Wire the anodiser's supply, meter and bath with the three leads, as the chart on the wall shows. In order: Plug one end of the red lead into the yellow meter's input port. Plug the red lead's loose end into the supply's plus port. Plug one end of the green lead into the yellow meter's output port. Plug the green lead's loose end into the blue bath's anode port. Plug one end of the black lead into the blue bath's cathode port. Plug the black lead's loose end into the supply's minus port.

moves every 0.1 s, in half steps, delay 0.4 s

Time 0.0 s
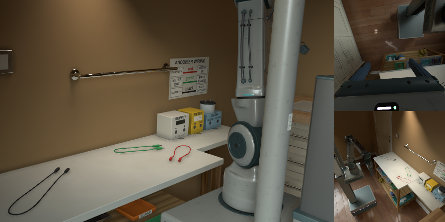C512 R600547567499600500427499432110e556470494

hold
B501500504
B504500513
B507500527
R498500501 B511500542
B514501554
R498500501 B517501563
R496500501 B519501570
B520501575
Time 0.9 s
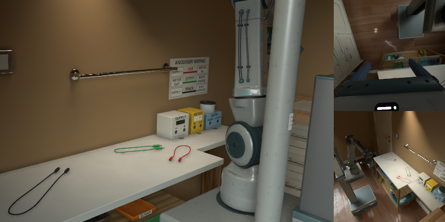C512 R593547570499600500430499429110e554470494

B521502579
B521502580
B521502578
B520502572
B518501565
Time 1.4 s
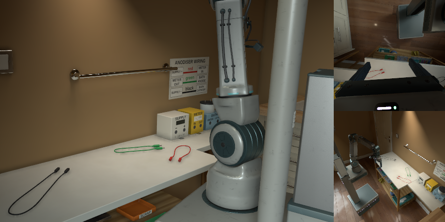C512 R559547578499600500449499414110e540470495

B515501555
B512501545
B509501534
R502500501 B506501520
B502500508
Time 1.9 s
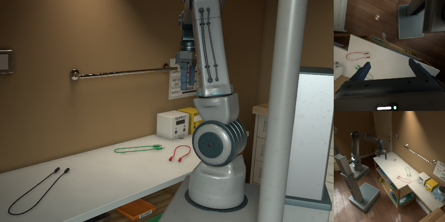C512 R520547578500600499474499404110e523470493

R504500501 B500500505
B499500511
B500500521
B500500530
R498500499 B500500538
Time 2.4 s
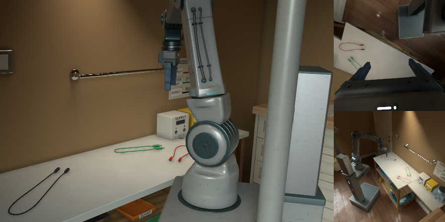C512 R507547576500600499482499402110e516470490

B500500544
B500500551
B500500557
B500500563
B500500568
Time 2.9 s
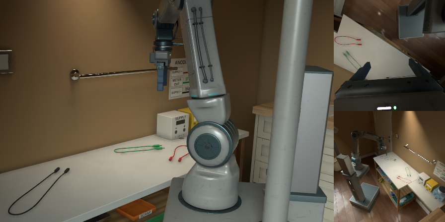C512 R498547571500600499491499400110e515470488

R499500498 B500500572
B500500577
B500500581
B499500584
B499500586
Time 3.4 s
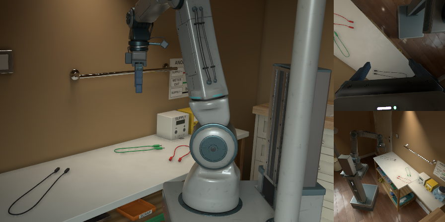C512 R477547558500600499513499401110e512470481

B500501587
B500501589
B500500588
B500501588
B500501586
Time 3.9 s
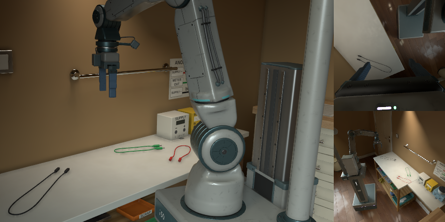C512 R455547533500600499542499409110e512470470

B499501583
B499501580
B500501576
B500501573
B500501567
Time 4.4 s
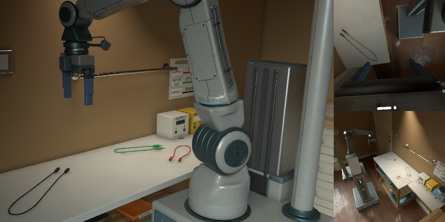C512 R440547501500600499568499427110e514470459

B499501561
B499501555
R499500502 B499501548
B500501542
B500501534
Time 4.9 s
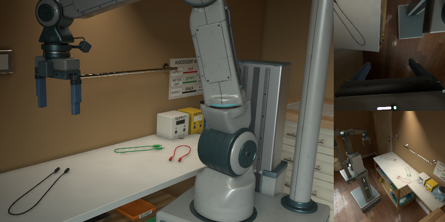C512 R436547472500600499585499447110e518470450

B500501526
B499501518
B499501510
R499500502
B494501498
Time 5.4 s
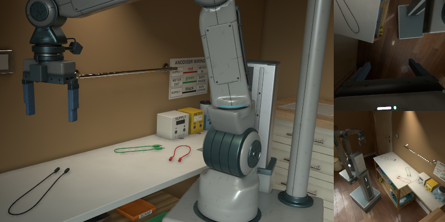C512 R437547455500600500592499461110e522470445

B487501494
B478501493
B470501494
B462501494
B456500491
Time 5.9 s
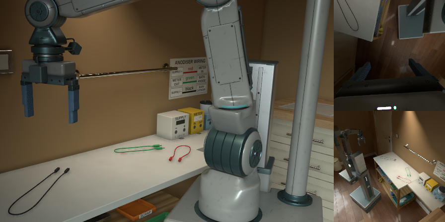C512 R438547454501600500593499462110e523470445

B450500489
B444500485
B438500481
B434500479
B431500477
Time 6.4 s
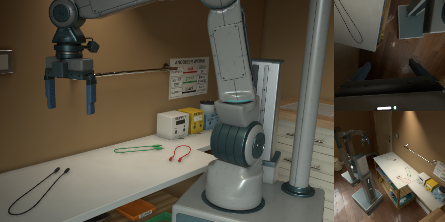C512 R445547478500600500590499457110e528470462

B429501474
R499500502 B427501472
B426501471
B426501472
B427501471
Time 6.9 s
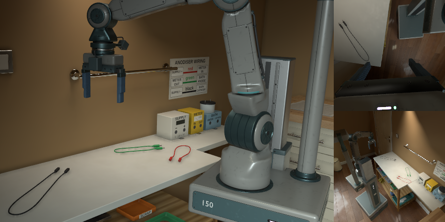C512 R459547517500600499587499450110e541470493

B430501472
B433501473
B436501473
B440501475
B445501478
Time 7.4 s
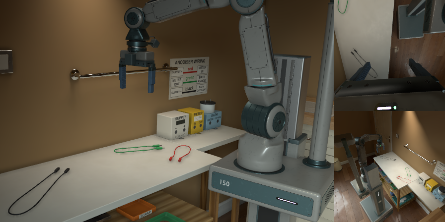C512 R480547561500600499581499442110e559470529

B452501481
B458500483
R499500498 B466500486
B473500489
B481500491
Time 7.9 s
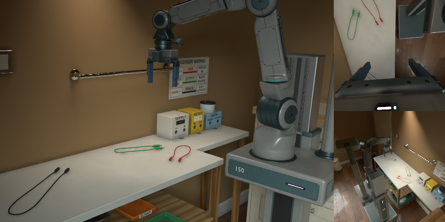C512 R501547596500600499576499435110e577470558

R499500498 B489500495
hold
hold
hold
hold
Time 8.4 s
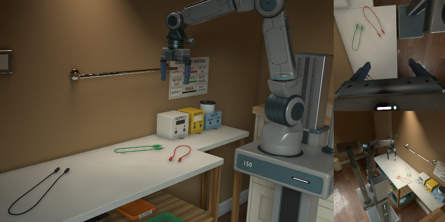C512 R512547612500600499573499432110e588470572

R501522511497496503460
R502546521494490507460
R502574536489486509460
R504592545487482511460
R504604551485480510462
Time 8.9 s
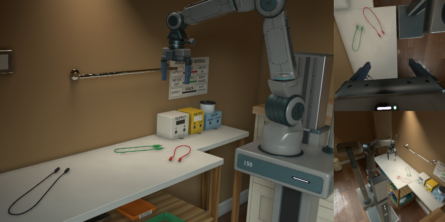C512 R512547612500600499573500432110e588470573

R504606551484478512500
R504606553482478512500
R504606551482478512500e413544550
R504608551483478510500
R505606549483478510500
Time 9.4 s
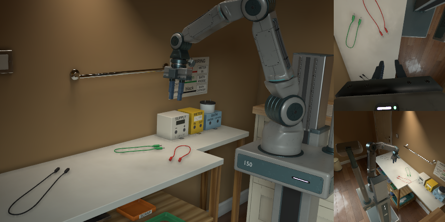C512 R513569622492599487582499443030e578473575

R505602549483480508500
R506594545483482508500
R503574534486486506500
R504550524491490504500e469544543
R501524511
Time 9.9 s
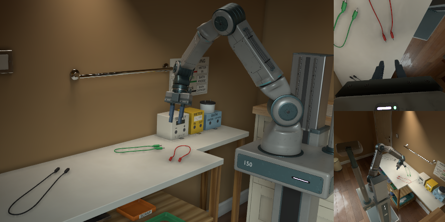C512 R514597635487594469592499460030e556485590

R499508502500498500500
hold
hold
R496520499500496500500
R492542498500492500500
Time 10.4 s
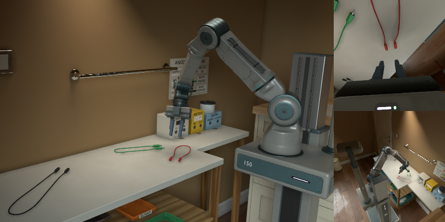C512 R515611642487591460595500469030e546498605

R488562497500490500500
R487566494499490502500
R489560495499492502500
R490544497500494500500
R496524499502496501500
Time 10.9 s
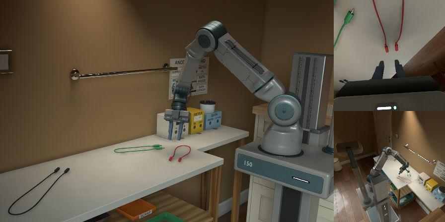C512 R514617642489591459596500473030e544501607

hold
hold
hold
R497516497e488514497
R498532493498500499500
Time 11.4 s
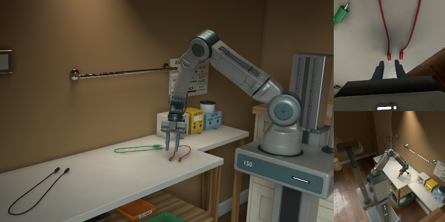C512 R511628641491591459598501479030e539510611

R498538493
R499532498
R499526496
R499522496501500498500
R501512498
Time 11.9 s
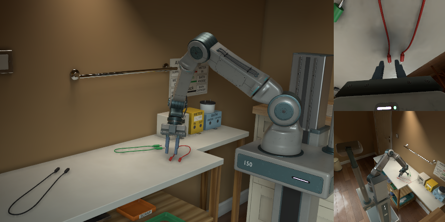C512 R511633640491590458598500479030e537512611

hold
hold
R500504500500500500470
hold
hold
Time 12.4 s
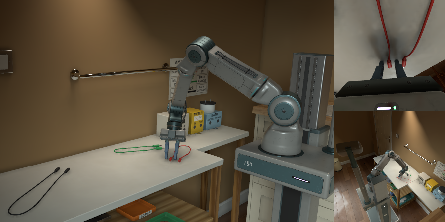C512 R511637639491590458598500479030e535516612

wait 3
R501476498501514498500
R500444500501530498500
R501406502502548501500
R506388508500558500500e555412461
R515396527499564502500e555422468
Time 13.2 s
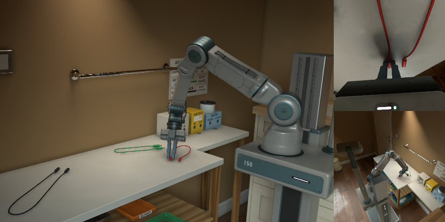C512 R511637640491590458598500479011e535516612

R528418549499566502500e550442483
R545450577500566500500
R556472597498566499500
R562488611500566500500
R565494616500566500500
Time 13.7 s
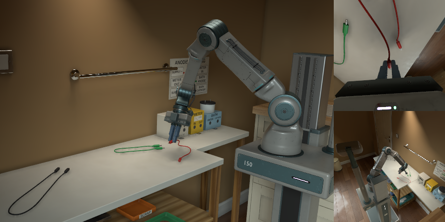C512 R512615642475591466580500440011e546498605

R565496616500566500500e510512540
R565494616502566501500e506514537
R565494616502566501500
R566494614502566501500
R565494616502566501500
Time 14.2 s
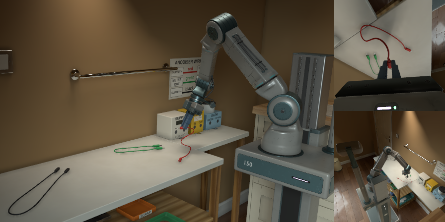C512 R527608666460590486532499405011e554493612

R566494614501564498500
R564494613501564498500e495534538
R560494606502560501500e492538537
R547496584502548501500
R533496559502534501500
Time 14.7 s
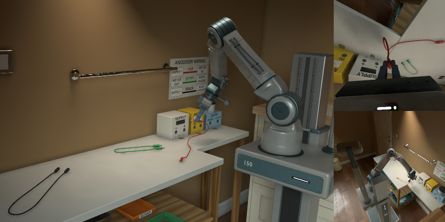C512 R544606696459590511473500404011e556498622

R517498530502518501500
hold
hold
hold
R500500500
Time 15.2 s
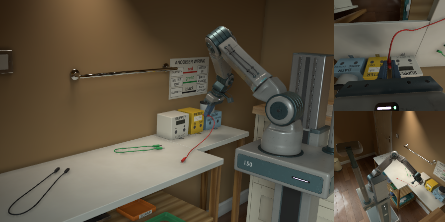C512 R558605720469590529432500427011e556506631

hold
hold
hold
R497520512
R490544526
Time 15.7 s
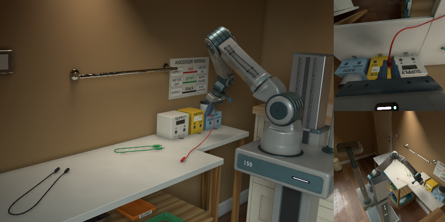C512 R559605722469590530430500429011e556506631

R488562536
R487564540
R489566540
R489566540
R488558534
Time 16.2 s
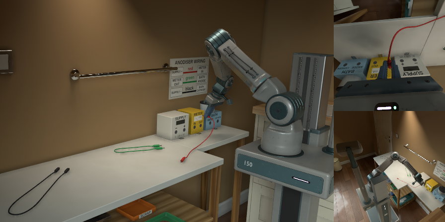C512 R558609724469590530430500428011e555510635

R490546526e495548524
R496526515
hold
R500498500
hold
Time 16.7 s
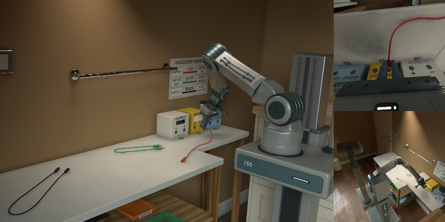C512 R555626734469590530430500428011e555525645

hold
hold
hold
hold
R492498508
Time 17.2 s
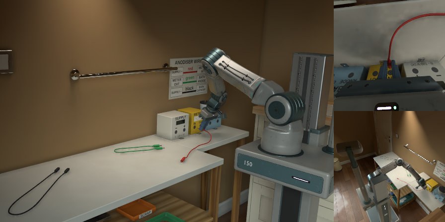C512 R555629737469590530430500429011e554529647

R486496515
R485498517
R486500513
R486500513
R486500513
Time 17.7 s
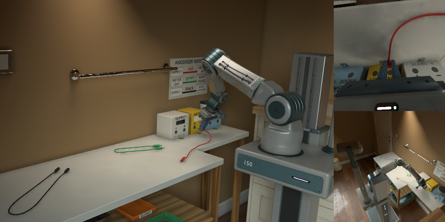C512 R554629737469590530430500429011e554529647

R486500515
R481500515
R479500517
R478500519
R482500514
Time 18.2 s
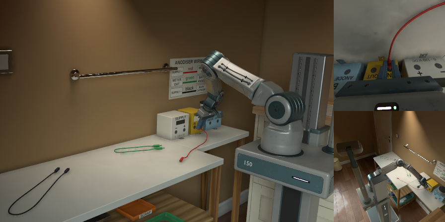C512 R551629741469590530430500429011e554532648

hold
R482500514
hold
hold
R487500511
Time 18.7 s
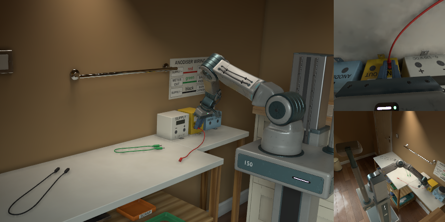C512 R549629743470591529430499429011e554535649

R490500506
R496500501
R501500498
hold
R502498499
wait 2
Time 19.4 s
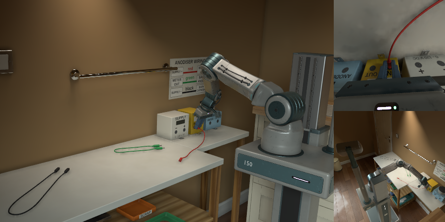C512 R549629743470591530430500429011e554534649

R501498496500500500519
hold
hold
hold
R505488497
R511466491
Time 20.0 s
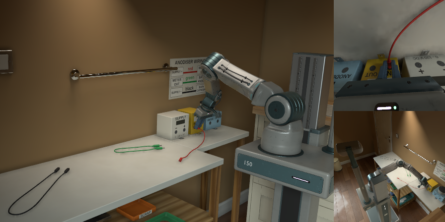C512 R549629743469590530430500429020e554533649

R517444484
R521434479e501452475
R519430468498494499500e502446469
R514432450498484499500e506436464
R502446426500468500500e508432458
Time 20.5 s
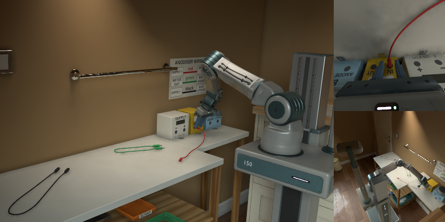C512 R550626742469590530430500429030e555530648

R488470401500450500500
R474488387498438499500
R470494384499436498500
R471496382498436499500
R471494382498436499500
